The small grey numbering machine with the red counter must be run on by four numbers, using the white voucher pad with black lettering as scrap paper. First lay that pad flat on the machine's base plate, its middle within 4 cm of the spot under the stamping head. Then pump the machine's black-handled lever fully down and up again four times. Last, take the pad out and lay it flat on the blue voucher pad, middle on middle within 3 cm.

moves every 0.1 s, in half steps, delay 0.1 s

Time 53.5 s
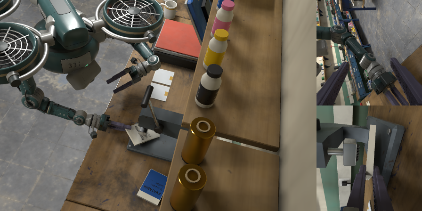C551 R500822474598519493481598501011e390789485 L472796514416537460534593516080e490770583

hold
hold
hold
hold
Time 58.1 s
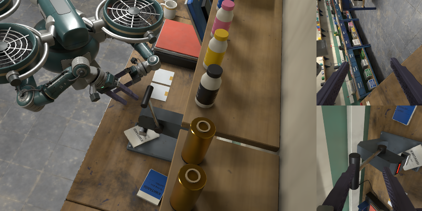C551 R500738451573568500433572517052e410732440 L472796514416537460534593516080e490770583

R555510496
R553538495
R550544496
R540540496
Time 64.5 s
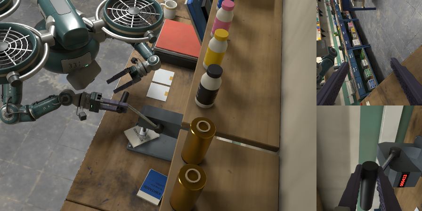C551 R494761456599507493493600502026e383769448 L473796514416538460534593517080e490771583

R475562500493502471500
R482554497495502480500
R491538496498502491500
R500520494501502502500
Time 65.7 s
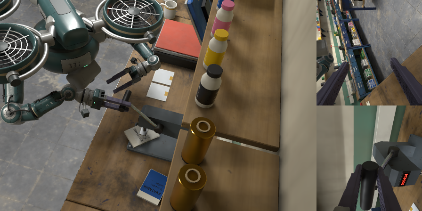C551 R498756455597525494475597506026e388762443 L472796514416537460533593516080e490771583

R547474479510502542500
R549476480510502542500
R551478478508502541500
R553482479508502539500
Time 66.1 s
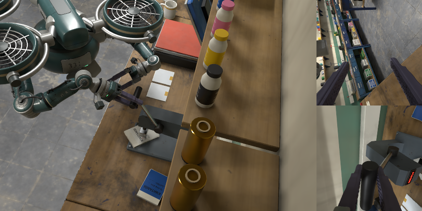C551 R508748453585552497448585513026e405741439 L472796514416537460534593516080e490771583

R546488481508502533500
R533496484504502524500
R504506491499502504500
R476516498494502484500
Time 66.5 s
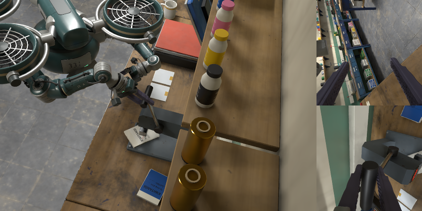C551 R516745451573569500433572517026e421726447 L473796514416537460534593516080e490771583

R454526503491502471500
R445534504491500465500
R443542506491500463500
R445546504491500463500
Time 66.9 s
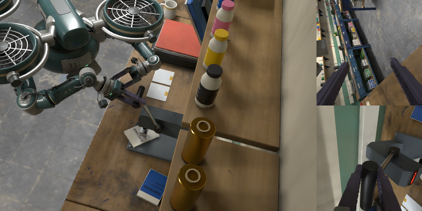C551 R507748453587549496451587513026e409737440 L473796515416538460534593517080e490771583

R450550504491500465500
R452554502491502465500
R456558501491502465500
R461560500493502465500
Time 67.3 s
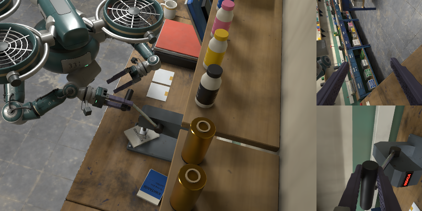C551 R497756456597521493479598505026e391757441 L473796515416538460534593517080e490771583

R465564499493502465500
R469564498492502467500
R474562497492502473500
R483554496495502480500
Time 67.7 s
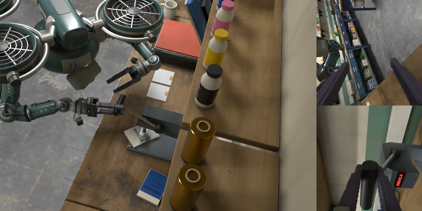C551 R490765458600493493507600498026e377776456 L473796515416538460534593517080e490771583

R491538494498502491500
hold
R498522491
hold
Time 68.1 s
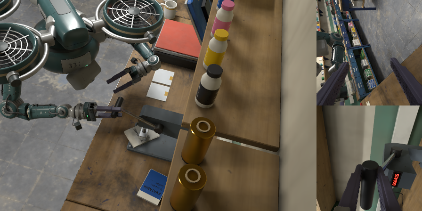C551 R489769458599484494515599496026e374782467 L473796514416537460534593516080e490771583

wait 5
R507506489504502516500e505488481
R514488487508502527500e514474452
R525472484509502537500e532454426
R531464483510502542500e551440416
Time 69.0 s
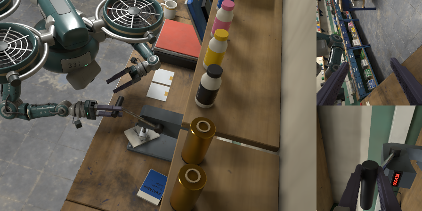C551 R490767458599492493507600498026e376780463 L472796515416537460533593517080e490771583

R536462480512502542500
R538464481512502542500
R542466480510502542500
R545470479510502542500
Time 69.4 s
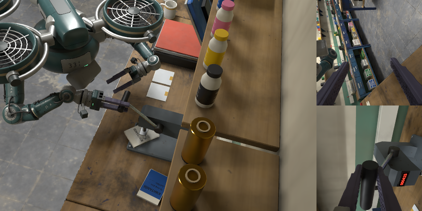C551 R497757456597521494479598505026e389766446 L472796515416537460533593516080e490770583

R547474477510502542500
R549476478510502542500
R552480476510502542500
R552484476508502539500
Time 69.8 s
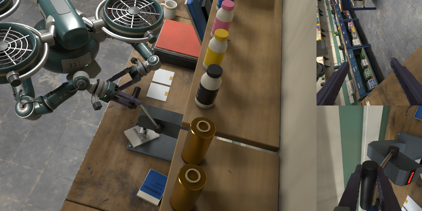C551 R506749453587549496452587512026e407746441 L472796514416537460534593516080e490770583

R545490479507502535500
R532496481504502526500
R503506488499502504500
R474518495494502484500
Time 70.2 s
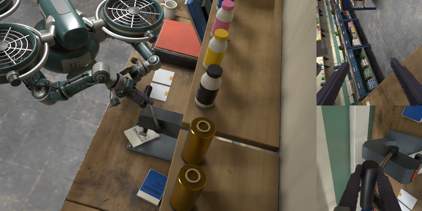C551 R516745451573568500433572517026e422729448 L473796514416537460534593516080e490770583

R454528501491502471500
R448534503490502466500
R445542504491500465500
R445546504491500465500
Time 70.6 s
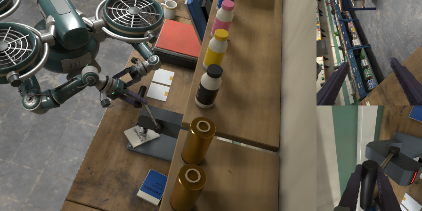C551 R509747453585553496448584513026e410741441 L473796515416538460534593517080e490770583

R448552503491502465500
R452554502491502465500
R456558501491502465500
R461560500491502465500
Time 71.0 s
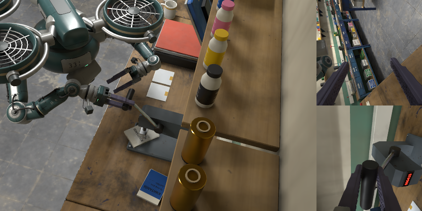C551 R499755456597525494475597506026e392761443 L473796515416538460534593517080e490770583

R463564499493502465500
R468566498492502467500
R474562495493502471500
R483554494495502480500
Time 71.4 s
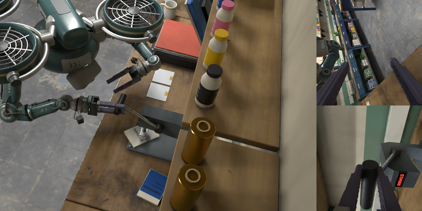C551 R491764458600496493503600499026e377777459 L473796515416538460534593517080e490770583

R492538492498502491500
R499522489501502502500
R507506487504502516500
R514490485508502527500
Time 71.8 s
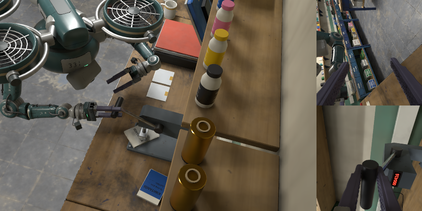C551 R489769458599485493515599496026e374782467 L472796514416537460534593516080e490770583

R525472484509502535500
R532464481510502540500e548432409
R536464480512502542500e565422418
R538464479512502542500e576414431
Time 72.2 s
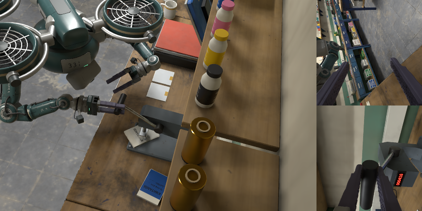C551 R493762457600506493494600502026e380773452 L472796515416537460533593516080e490770583

R541468478510502542500
R545470479510502542500
R547474477510502542500
R550476476510502542500
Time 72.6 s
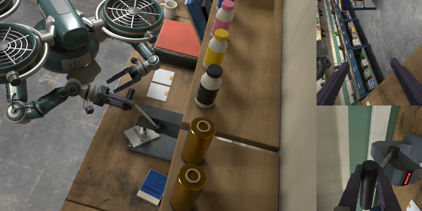C551 R501753455594535495466594509026e397753440 L472796515416537460534593516080e490771583

R552480476510502542500
R552482476508502541500
R545488479506502534500
R534496482504502526500
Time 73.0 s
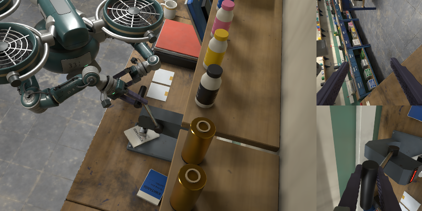C551 R512746452580560499441579515026e414734442 L473796514416537460534593516080e490771583

R516502486502502515500
R505506489
hold
hold
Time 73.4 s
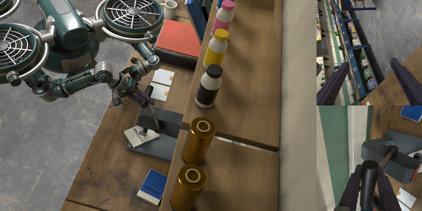C551 R516745451572569501432571518026e422726448 L472796515416537460534593517080e490771583

R500500498500500500500
hold
hold
hold
R500500500
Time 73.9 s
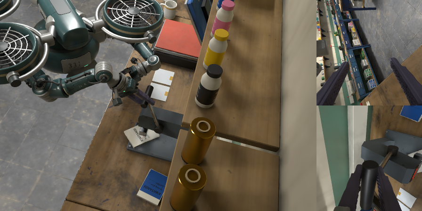C551 R516745451572569501432571518026e422727448 L472796514416537460534593516080e490771583

hold
hold
hold
R500500500500500500518
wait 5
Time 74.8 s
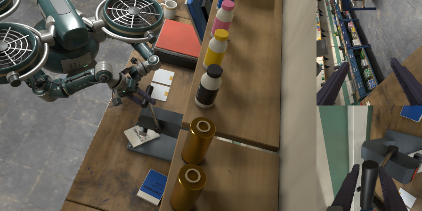C551 R516745451572569501432571518042e422727448 L472796514416537460534593516080e490771583

hold
R493494496
R479484493498502501500
R460466494e479498484
R443450498e479506484
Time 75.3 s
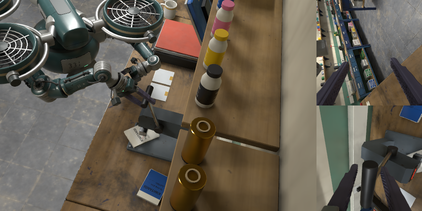C551 R514743450572569500432571518044e421726447 L472796514416537460534593516080e490771583

R432462501501500496500e467524475
R427496502498498491500
R424532505497496487500
R423562509496494484500
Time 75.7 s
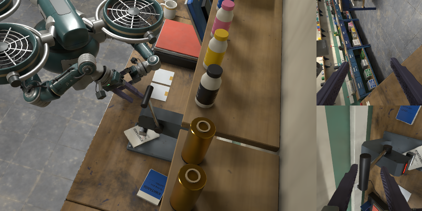C551 R501737450574567499434573517044e414730442 L472796514416537460534593516080e490771583

R420574512496494483500
R418580514496494483500
R430582517497494481500
R445584523497492481500
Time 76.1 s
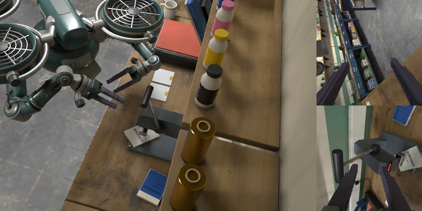C551 R485750452582557500443581512044e394748438 L472796514416537460534593516080e490771583

R469590531495492478500 L500494500
R498594541495492478500 L500486500
R516598550494492476500 L500474500
R520598549494494476500 L500464500
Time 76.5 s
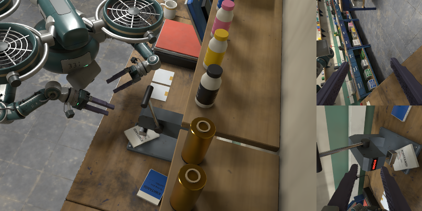C551 R479768458590544502456590507044e375765446 L472795514416538460534593517080e490770583

R519598548494494476500 L500458500
R520596549494494474500 L500454500
R518584544495494478500 L500460500
R512564534496494483500 L500470500
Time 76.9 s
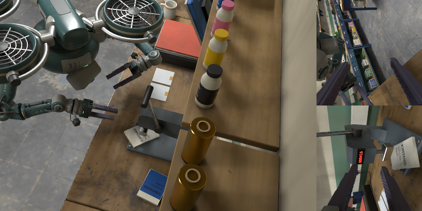C551 R483788468596527505473596501044e370778460 L472787514417538460534593517080e492768585

R507540520497496489500 L500482500
R504518509
hold
hold
